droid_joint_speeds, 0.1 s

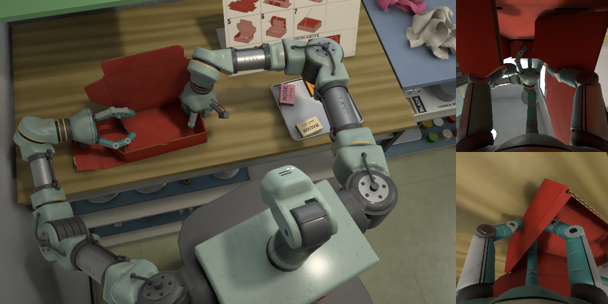R joints 83 25 -88 96 -124 97 142, 509 -54 36, 3 16 -99, 18 97 16, 28, tips 0 -24 145, 18 11 144, -18 11 144. L joints 50 29 -31 61 -100 113 2, 549 125 89, -16 -95 -25, 87 -2 -49, 60, tips 0 38 146, 33 -19 146, -33 -19 146. Torso joints 337. Base. Camera -37 176 1116, 34 -22 -91, -47 -88 4

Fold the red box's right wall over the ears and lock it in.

[0.15, -0.26, -0.27, -0.21, -0.06, 0.27, -0.06, 0.94, 0.000, 0.016, -0.007, -0.016, -0.013, -0.007, 0.016, -0.009, -0.007, 0.00, 0.00, 0.00, 0.01, 0.00, 0.00, 0.01, 0.53, 0.000, 0.000, 0.000, 0.000, 0.000, 0.000, 0.000, 0.000, 0.000, 0.000, 0.000, 0.000, 0.00]
